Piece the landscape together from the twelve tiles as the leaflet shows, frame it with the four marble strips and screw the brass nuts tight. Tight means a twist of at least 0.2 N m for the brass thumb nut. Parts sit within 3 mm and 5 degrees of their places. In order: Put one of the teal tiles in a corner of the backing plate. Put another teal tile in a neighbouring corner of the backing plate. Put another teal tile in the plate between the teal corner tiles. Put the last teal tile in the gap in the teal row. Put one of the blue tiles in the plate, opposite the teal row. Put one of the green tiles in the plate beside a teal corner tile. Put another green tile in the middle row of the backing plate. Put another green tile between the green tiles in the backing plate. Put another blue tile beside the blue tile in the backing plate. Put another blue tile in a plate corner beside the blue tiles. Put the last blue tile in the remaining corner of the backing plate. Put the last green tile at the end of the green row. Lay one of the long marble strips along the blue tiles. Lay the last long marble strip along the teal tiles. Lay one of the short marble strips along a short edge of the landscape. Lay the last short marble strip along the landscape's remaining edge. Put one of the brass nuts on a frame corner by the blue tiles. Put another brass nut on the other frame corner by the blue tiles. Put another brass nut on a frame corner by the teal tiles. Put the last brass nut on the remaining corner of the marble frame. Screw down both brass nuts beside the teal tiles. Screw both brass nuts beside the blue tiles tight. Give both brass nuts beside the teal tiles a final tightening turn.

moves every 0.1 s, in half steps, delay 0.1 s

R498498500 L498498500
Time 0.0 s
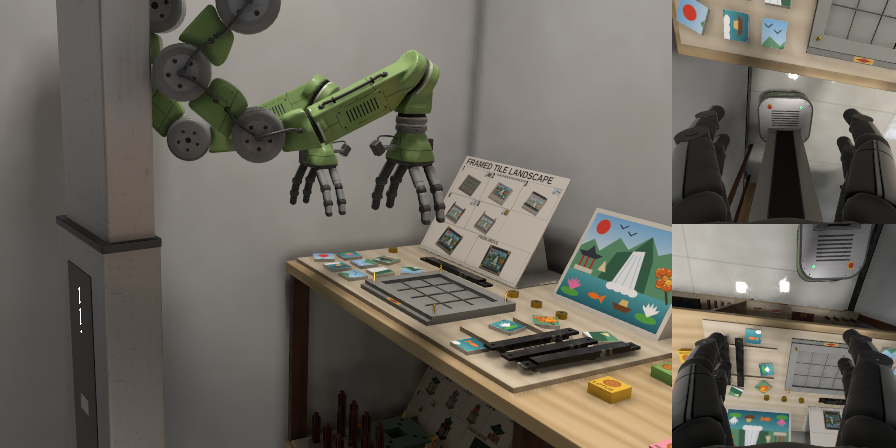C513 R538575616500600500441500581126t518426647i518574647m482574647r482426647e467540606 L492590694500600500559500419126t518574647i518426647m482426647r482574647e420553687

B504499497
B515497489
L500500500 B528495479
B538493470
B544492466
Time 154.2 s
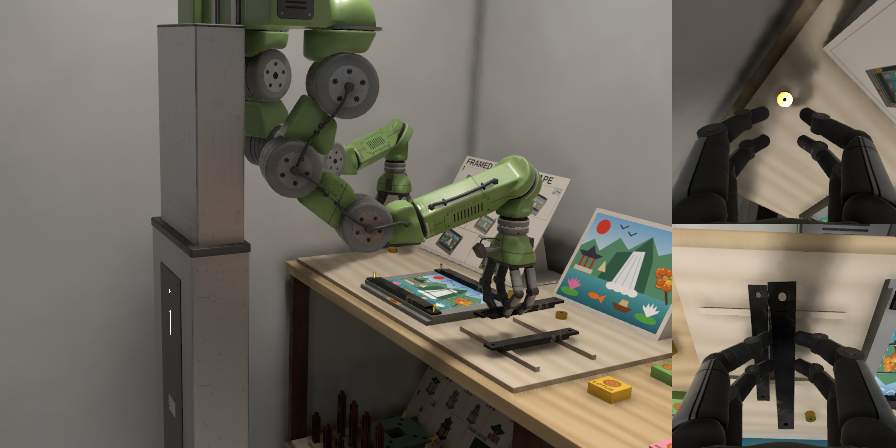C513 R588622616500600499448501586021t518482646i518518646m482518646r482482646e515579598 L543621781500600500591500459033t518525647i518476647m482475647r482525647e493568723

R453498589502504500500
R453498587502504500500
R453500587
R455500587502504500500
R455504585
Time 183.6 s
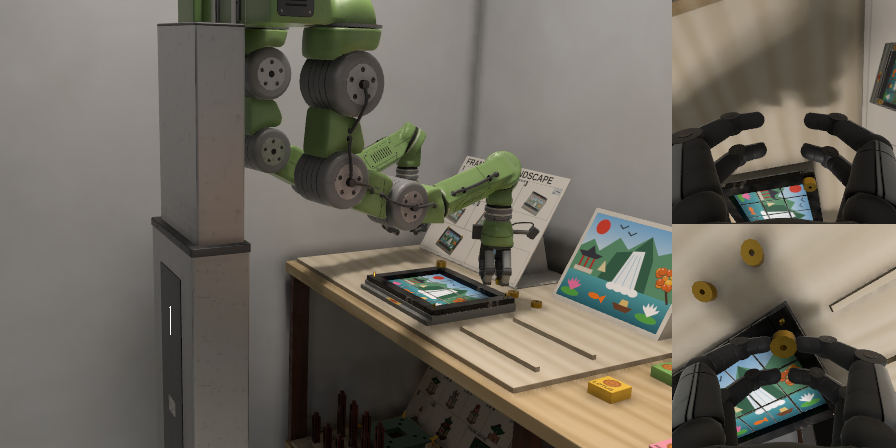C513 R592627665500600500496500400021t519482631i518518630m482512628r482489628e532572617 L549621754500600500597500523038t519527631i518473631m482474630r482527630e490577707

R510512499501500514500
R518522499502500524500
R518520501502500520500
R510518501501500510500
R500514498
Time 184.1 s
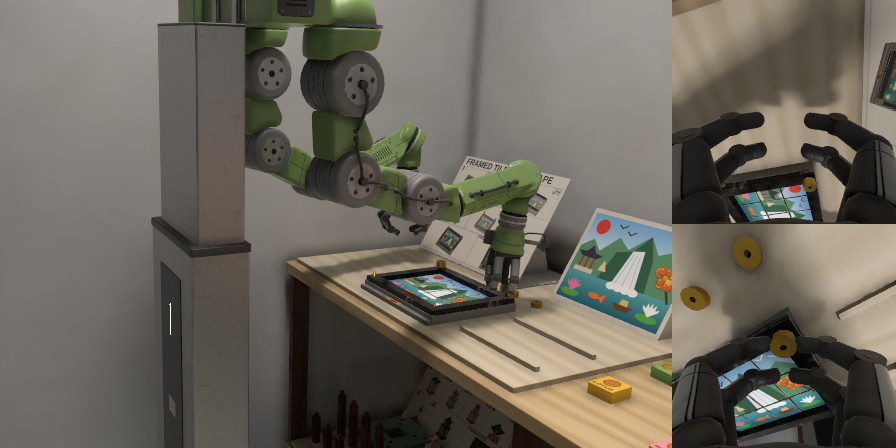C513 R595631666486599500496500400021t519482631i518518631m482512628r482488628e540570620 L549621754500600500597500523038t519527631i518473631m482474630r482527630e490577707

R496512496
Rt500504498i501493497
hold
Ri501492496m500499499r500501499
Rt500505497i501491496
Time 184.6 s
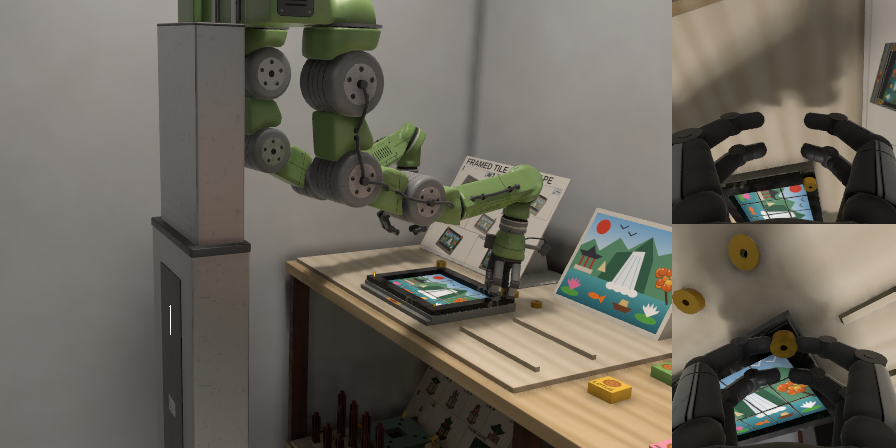C513 R595633666486599500496500400020t519482631i518518630m482512628r482488628e541571621 L549621754500600500597500523038t519527631i518473631m482474630r482527630e490577707

Rt500504498i501493497
Rt500501499i500498499
Rt500499501i500501501m500501501r500499501
Rt500499500i500501500m500502501r500498501
Rt500498500i500502500m500503501r500497501
Rt500498500i500503500m500504500r500496500
Rt500494501i500506500m500508501r500492501
Rt500493501i500508500m500512501r500488501
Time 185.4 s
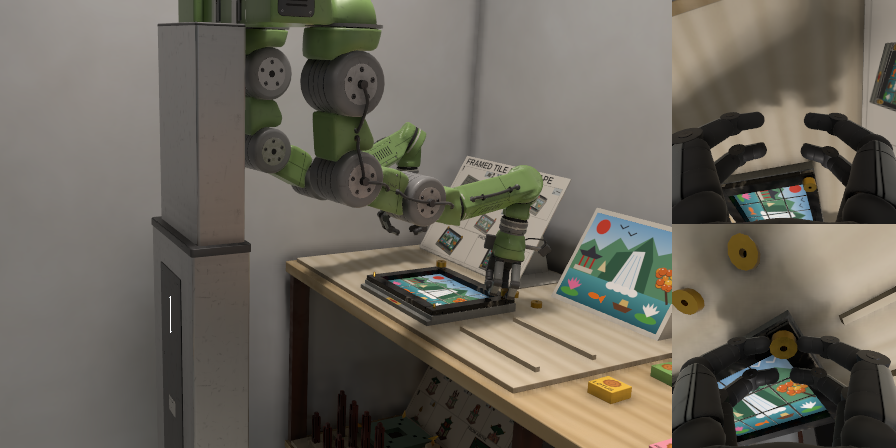C513 R595633666486599500496500400026t519479631i518521630m482514629r482486629e541571621 L549621754500600500597500523038t519527631i518473631m482474630r482527630e490577707

Ri500505500
Rt500498500i500502500m500507501r500493501
Rt500500499
hold
hold
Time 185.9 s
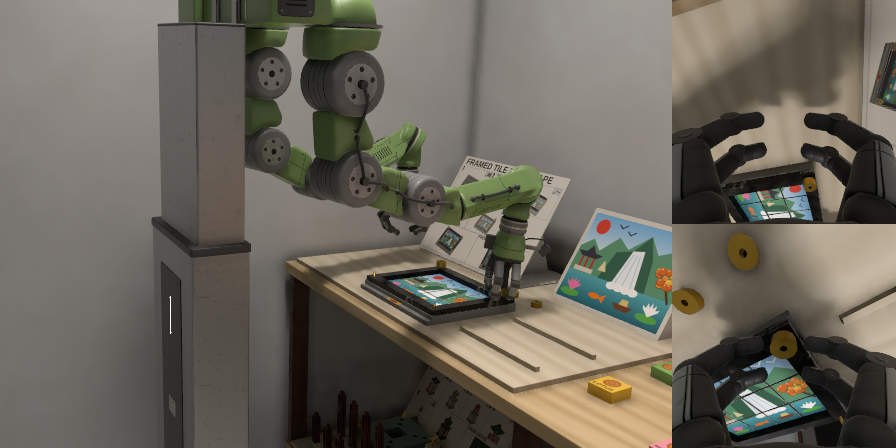C513 R595633666486599500496500400038t519473631i518527631m482527630r482474630e541571621 L549621754500600500597500523038t519527631i518473631m482474630r482527630e490577707

hold
R498496500
R498482500
R502466500500496500500
R518448501500482496500
R538440507501464492500
R561458513503442488500
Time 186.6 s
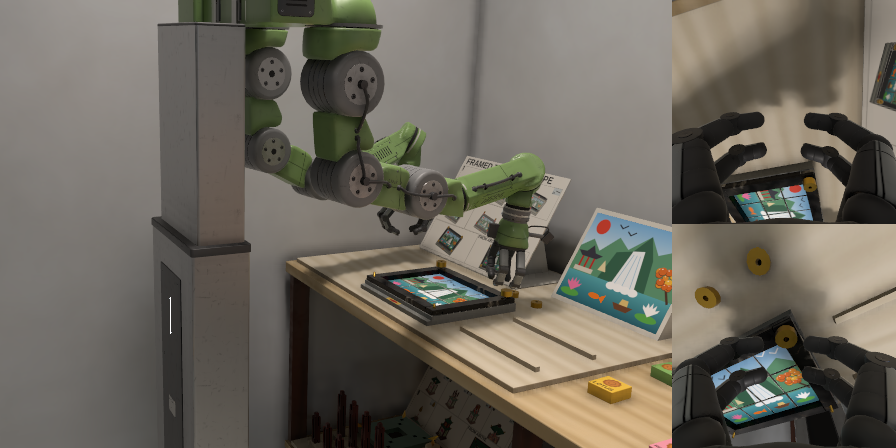C513 R598625666488599499505500400038t519473631i518527631m482527630r482473630e542568621 L549621754500600500597500523038t519527631i518473631m482474630r482527630e490577707

R575486518505428484500
R571516515505430484500
R557534510505444488500
R532540504505468492500
R508534501
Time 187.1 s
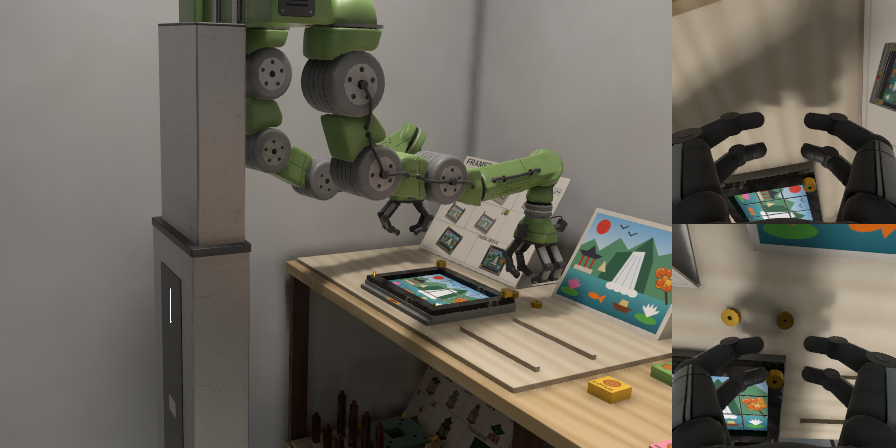C513 R615627670499600499557500418038t519473631i518527631m482527630r482473630e551561627 L549621754500600500597500523038t519527631i518473631m482474630r482527630e490577707

R498520498
R496508498
hold
hold
R500514498
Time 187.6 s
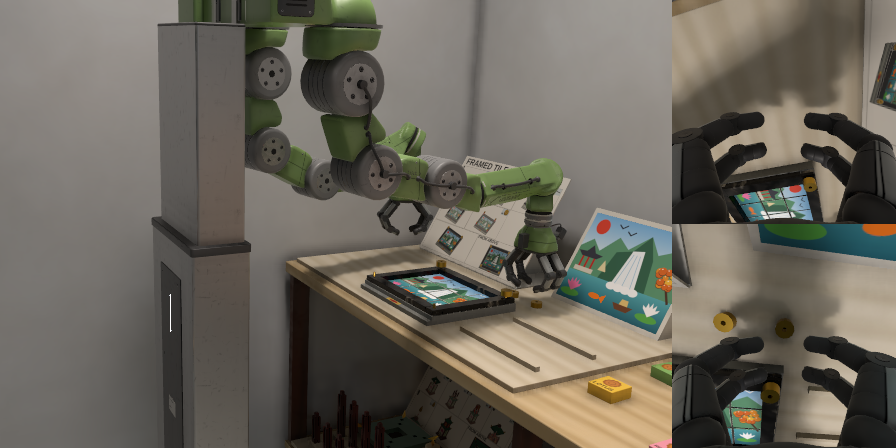C513 R615631670500600500559500419038t519473631i518527631m482527630r482473630e551563627 L549621754500600500597500523038t519527631i518473631m482474630r482527630e490577707

R500532498
R500542498
R498544498500500498500
R498536498
R498524498
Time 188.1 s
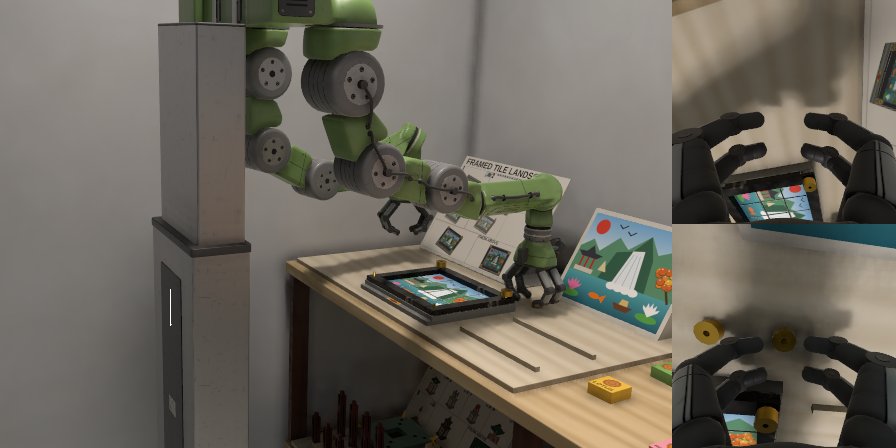C513 R616640670500600500559500419038t519473631i518527631m482527630r482473630e552566627 L549621754500600500597500523038t519527631i518473631m482474630r482527630e490577707

R498512498
hold
hold
Rt499507500i500495500m500495500r500505500
Rt500512500i500489500m500489500r500511500
Rt500508500i500491500m500492500r500508500
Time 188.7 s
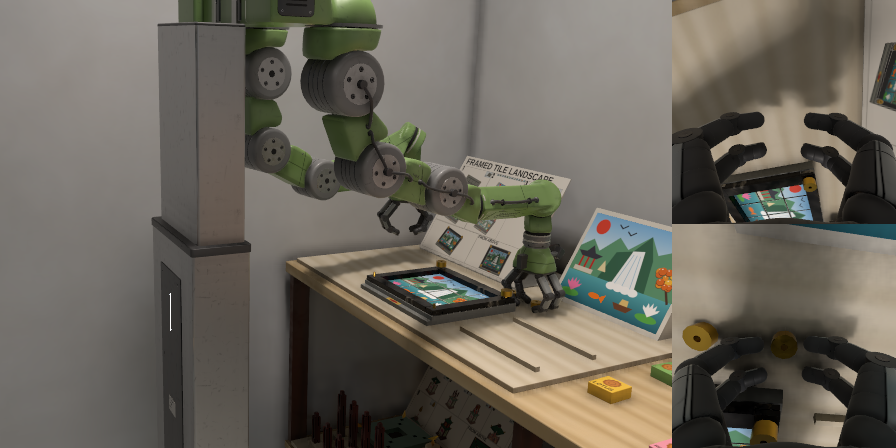C513 R616642670501600500559500419036t519475631i518527630m482526630r482474630e552567627 L549621754500600500597500523038t519527631i518473631m482474630r482527630e490577707

Rt500500499i500497499m500497499r500502499
Rt500501498i500495497m500497497r500503497
Rt500503497i500493495m500494496r500506496
R498486498i500494497m500495497
R498466498t500507498i500492497m500494498r500506498
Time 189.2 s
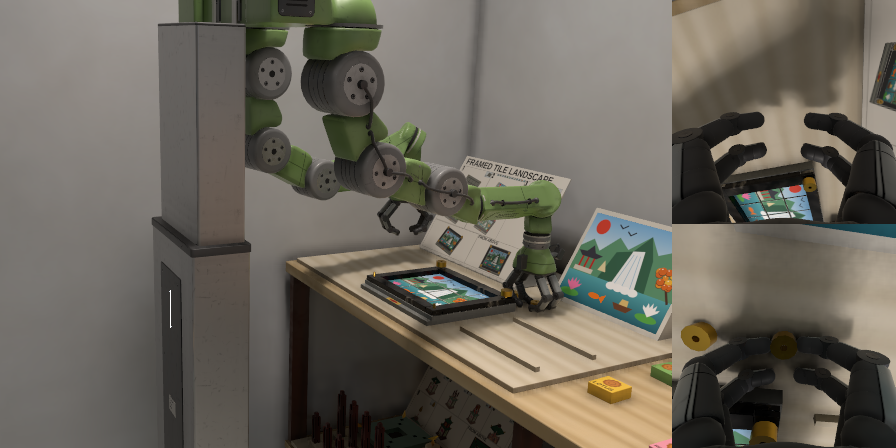C513 R616643670501600500559500419022t519481629i518519629m482516628r482484628e552567627 L549621754500600500597500523038t519527631i518473631m482474630r482527630e490577707

R494438498500504500500i500492498
R484414495500510500500t500507498i500491498m500496500r500504500
R459414485500530500500t500507497i500489496m500497500r500503500
R426438474500558502500t500508497i500488496m500497500r500503500
R400468466500578502500
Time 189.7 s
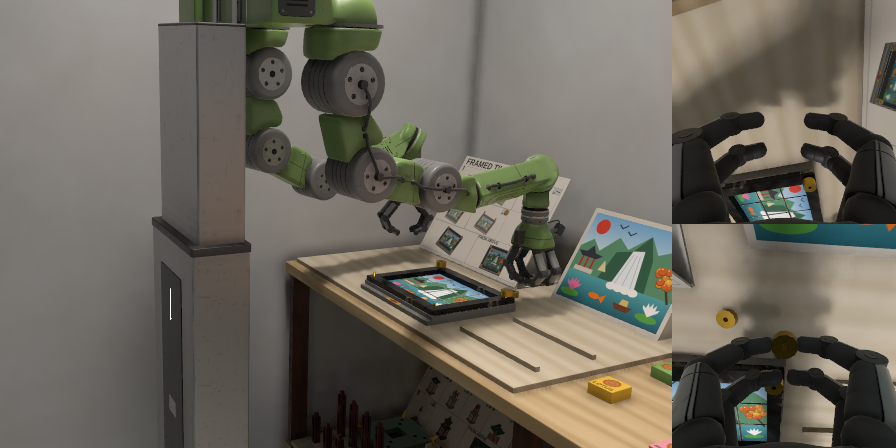C513 R612626669502600501550500413020t519483630i518519630m482510626r482491626e547565624 L549621754500600500597500523038t519527631i518473631m482474630r482527630e490577707

R388488463500586502500
R384498463500588504500t500506497i500490495m500501501r500499501
R386502463500590504500t500505497i500492496m500503502r500497502
R386502463498590504500t500504498i500493497m500505502r500495502
R386502463498590504500t500503498i500494498m500505502r500495502
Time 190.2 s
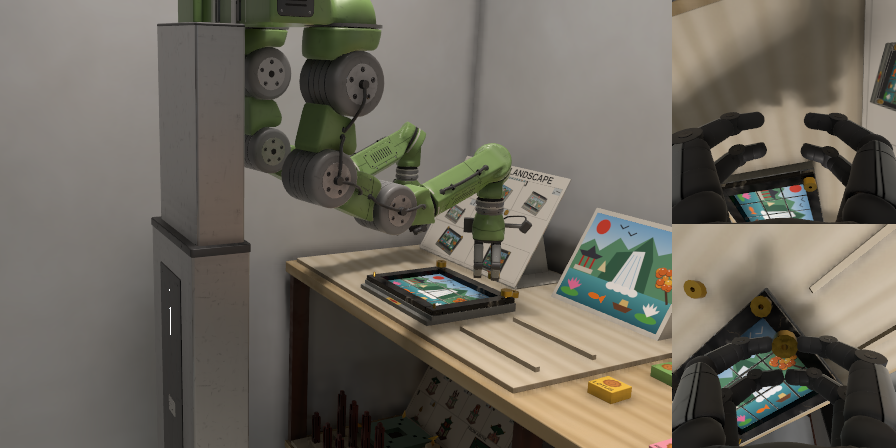C513 R584622660502600501476502403020t519483631i518519631m482509627r482491627e524575611 L549621754500600500597500523038t519527631i518473631m482474630r482527630e490577707

R390504464500586504500t500503499i500495498
R396506464500582502500i500494498m500501501r500499501
R414512471500566504500t500505498i500492497m500498500r500502500
R445520482498542504500t500506497i500491496m500497499r500503499
R473520492498522502500
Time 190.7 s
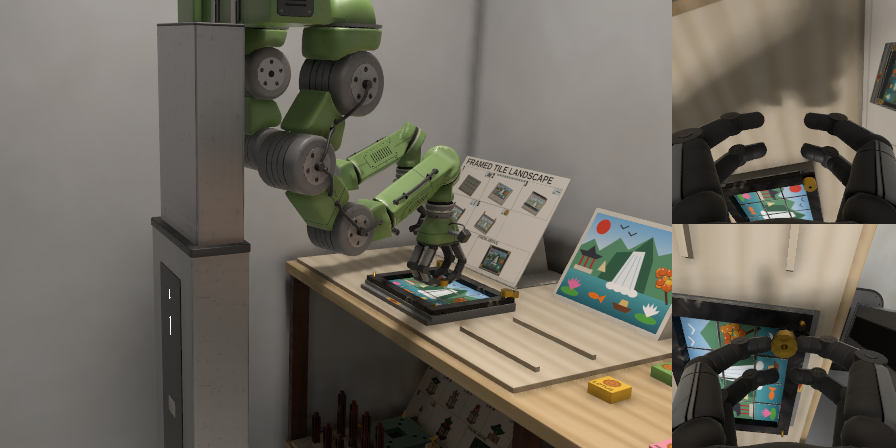C513 R557623651502600501417502445021t519482631i518519631m482513629r482487629e505581596 L549621754500600500597500523038t519527631i518473631m482474630r482527630e490577707

hold
R496502498
R498500498500500502500
hold
Rt499505498i500493497m500501501r500499501
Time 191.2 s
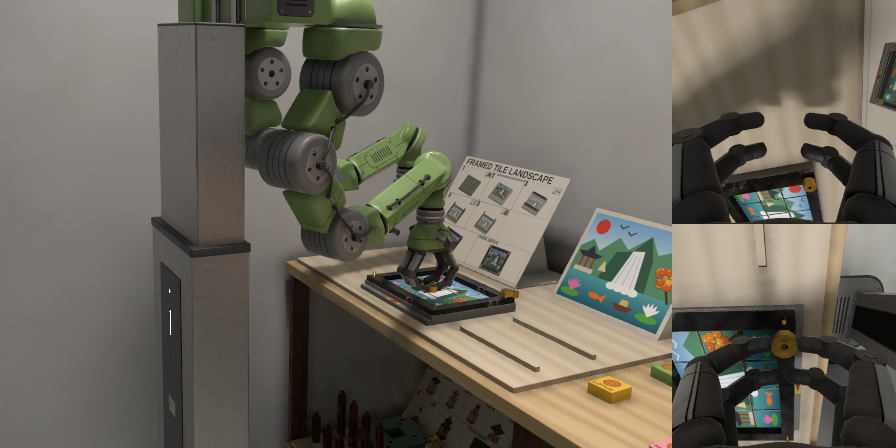C513 R554626650501600500412501453020t519483631i518519631m482511628r482489628e503582594 L549621754500600500597500523038t519527631i518473631m482474630r482527630e490577707

R501506492m500502501r500498501
R507520485t500504498
R507528483i501494497
R505526486m500501500r500499500
R503520492500500500500
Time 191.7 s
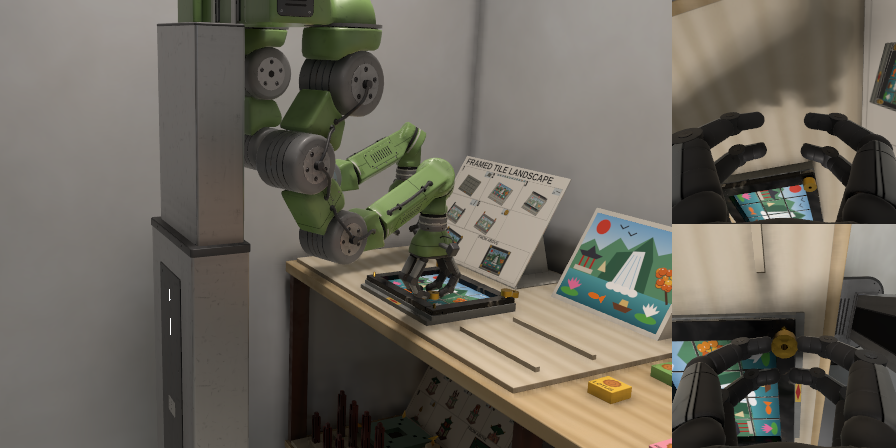C513 R555630647500600500412500453021t519483631i518519631m482512629r482488628e503584593 L549621754500600500597500523038t519527631i518473631m482474630r482527630e490577707

R498516498i501493497
R498512498t500505497i501492496m500499499r500501499
Rt500506497i501491496m500498499r500502499
Rm500497499r500503499
Rt500507497i501489496m500497499r500503499
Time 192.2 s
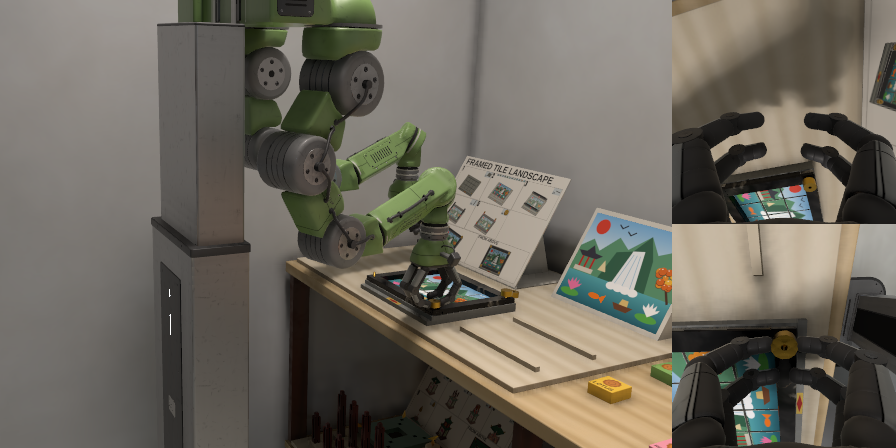C513 R555634647500600500412500453020t519483630i518519630m482512628r482488628e502585592 L549621754500600500597500523038t519527631i518473631m482474630r482527630e490577707

hold
Rt500503499i500495498m500499500r500501500
Rt499500500i500501500m500501500r500499500
Rt500499500m500503501r500497501
Rt500499500i500502500m500504501r500496501
Rt500498500i500502500m500504501r500496501
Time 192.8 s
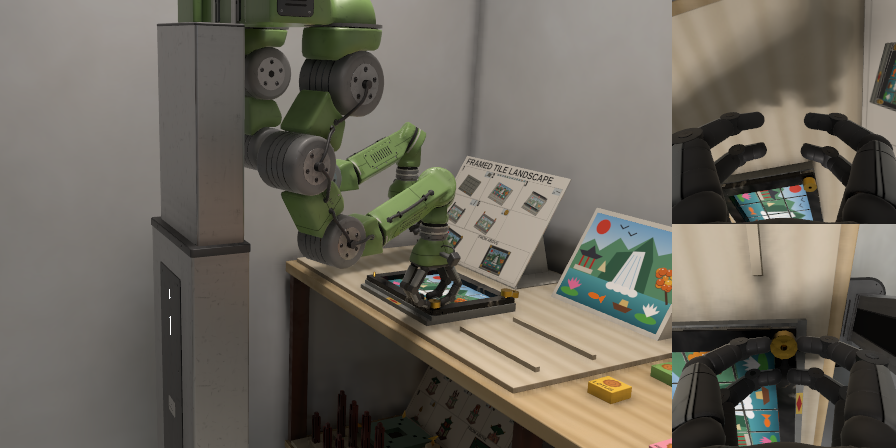C513 R555634646500600500412500453023t519481631i518520631m482511628r482489628e502585592 L549621754500600500597500523038t519527631i518473631m482474630r482527630e490577707

Rt500497500i500503500m500504500r500496500
Rt500492499i500508500m500511501r500489501
Rt500493500i500506500m500512502r500488502
Rt500496500i500503500m500510502r500490502
hold
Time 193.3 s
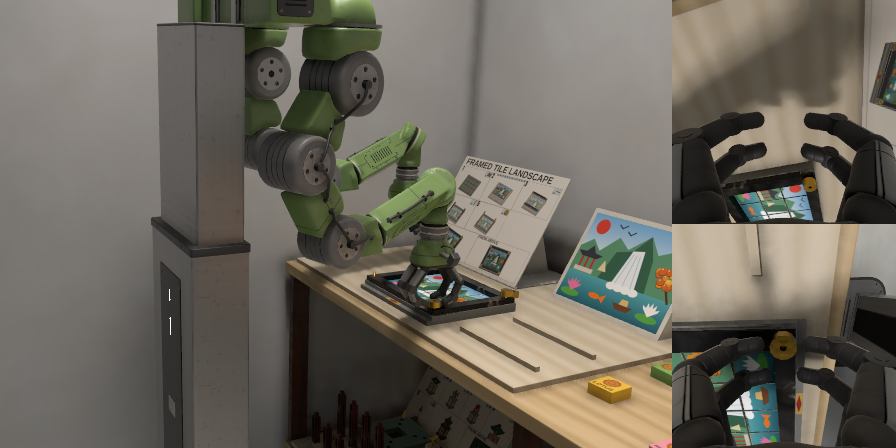C513 R555634646500600500412500453038t519473631i518527631m482523629r482477629e502585592 L549621754500600500597500523038t519527631i518473631m482474630r482527630e490577707

hold
hold
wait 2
R498488500 L509498489500490500500
R498466498 L526498474496476498500
R519450489 L548498454492458497500
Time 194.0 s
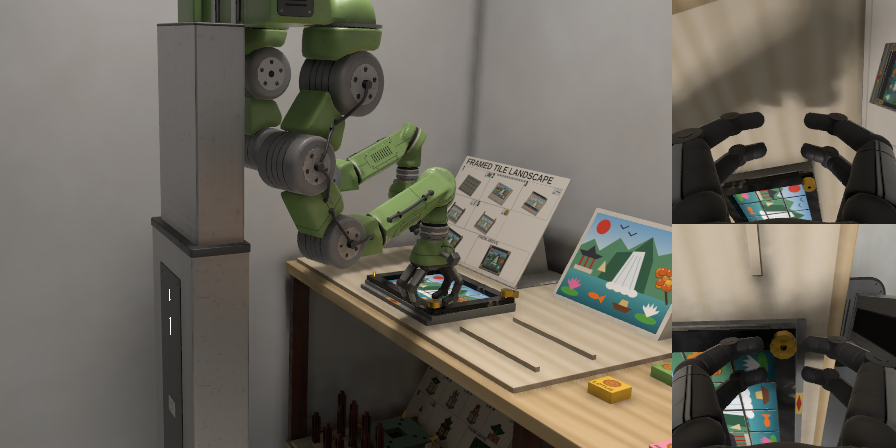C513 R555633647500600500412500453038t519473631i518527631m482526630r482474630e502585592 L550621753500600500597500525038t519527631i518473631m482474630r482527630e491577707

R552446476 L567498437490440495500
R571460465 L578500426488432493500
R573480463 L580498422489430489500
R565492459 L578498422491428487500
R560496450 L578498422491428487500
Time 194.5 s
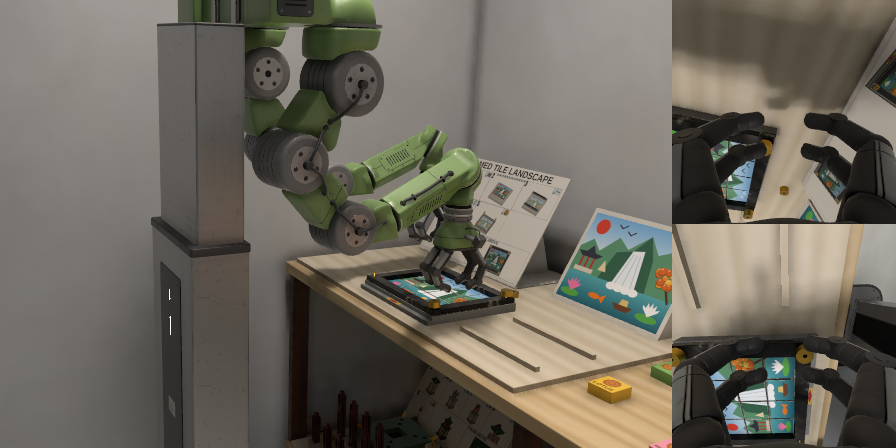C513 R568623641499600500412500453038t519473631i518527631m482526630r482474630e508580597 L568621737507599493571500571038t519527631i518473631m482474630r482527630e498579705

R557496438 L578498422493426485500
R552496426e516488499 L578498422495426484500
R546496417e514484495 L578498420497428484500
R543498411 L578496420497428484500e525500458
R547496409 L580498420501428482500
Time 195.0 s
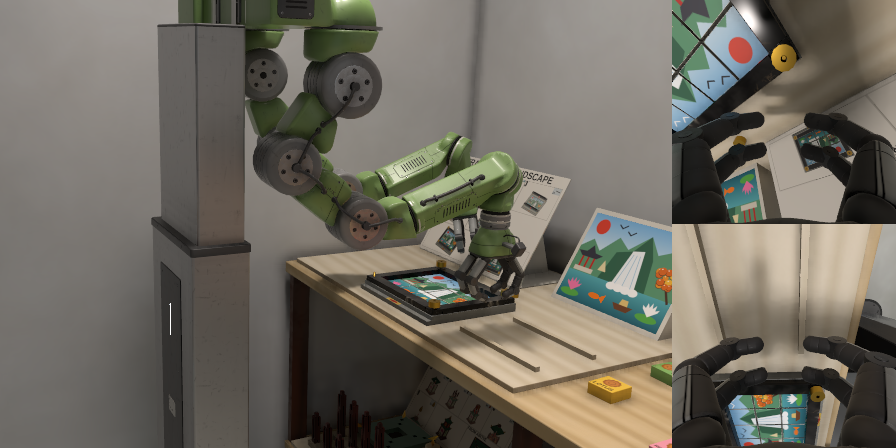C513 R584622623499600500412500453038t519473631i518527631m482526630r482474630e513577598 L590621716522597498511500599038t519527631i518473631m482474630r482527630e505582696

R551496406 L580498422503428482500
R549498413 L576506424503432484500
R539496431 L569516431505438486500
R523496456 L550526450505454490500
R508498481 L524532476503478492500
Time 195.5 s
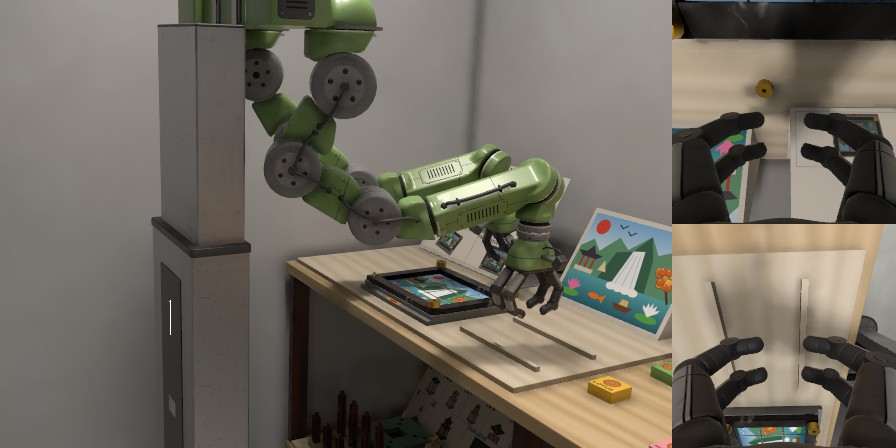C513 R596621601499600501412500453038t519473631i518527631m482526630r482474630e521574596 L611623697529594518450499586038t519527631i518473631m482474630r482527630e516576684

R498498498 L502526494500494496500
L496514504
hold
L498498502
hold
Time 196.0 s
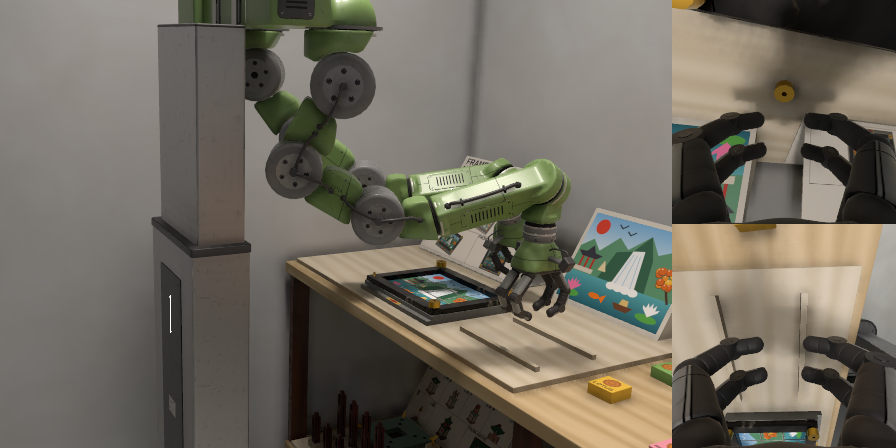C513 R598621598500600500412500453038t519473631i518527631m482526630r482474630e522574595 L614629694530593522441500581038t519527631i518473631m482474630r482527630e518575681

hold
hold
R498496504 L496498504
hold
hold
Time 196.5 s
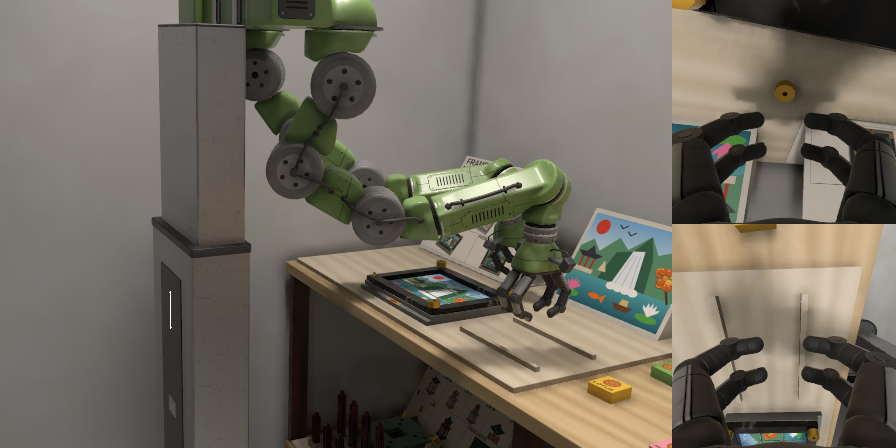C513 R598621598500600500412500453038t519473631i518527631m482526630r482474630e522574595 L614628694530593522441500581038t519527631i518473631m482474630r482527630e518575681

hold
L498516500
L498532498
L496544498500500498500
L496542500
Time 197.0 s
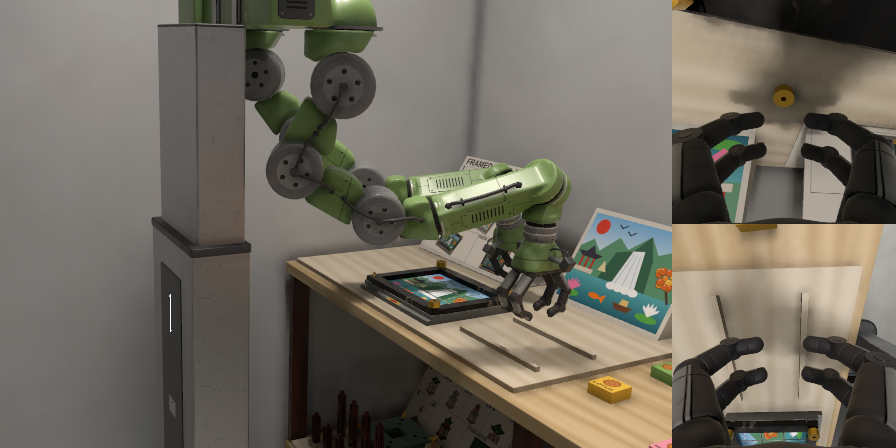C513 R598621598500600500412500453038t519473631i518527631m482526630r482474630e522574595 L614632694530593522441500581038t519527631i518473631m482474630r482527630e518575681

L496538502
L498524500
L496512500
hold
L496502502
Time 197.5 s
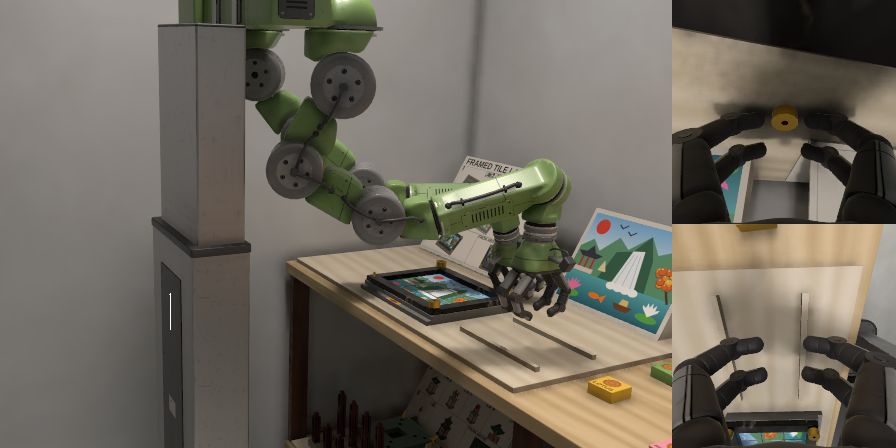C513 R598621598500600500412500453038t519473631i518527631m482526630r482474630e522574595 L614640694531593522441500581038t519527630i518473630m482474630r482527630e518576681

hold
Rt500502500 Lt499498501i500502501m500502501r500498501
Ri500498500m500499501r500501501 Lt500492500i500508500m500508500r500492500
Lt500489500i500512500m500511500r500489500
Rm500499500r500501500 Lt500500499i500502499m500502499r500498499
Lt500500499i500504498m500504498r500496498
Lt500498498i500506497m500506496r500494496
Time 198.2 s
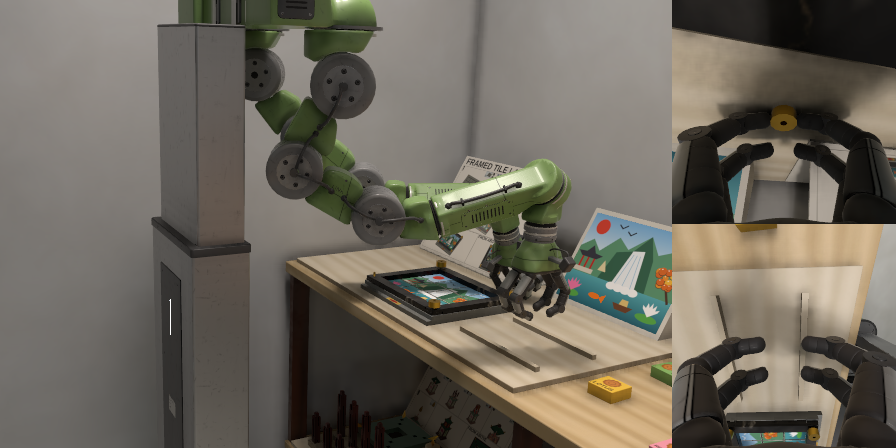C513 R598621598500600500412500453034t519475631i518525631m482526631r482475631e522574595 L614640694531593522441500581024t519519630i518480630m482482630r482519630e518576681

R494498504500496500500 L496496500t500494498i500509497m500509496r500491496
R476498522500472500500 L496478500t500494498i500509497m500508497r500492497
R458498545500446500500 L496456500t500494499i500507499m500504500r500496500
R447498566500426500500 L488428501502494500500t500496500i500504500m500499502r500501502
R442498580500414500500 L474412504502488500500t500497499m500497502r500503502
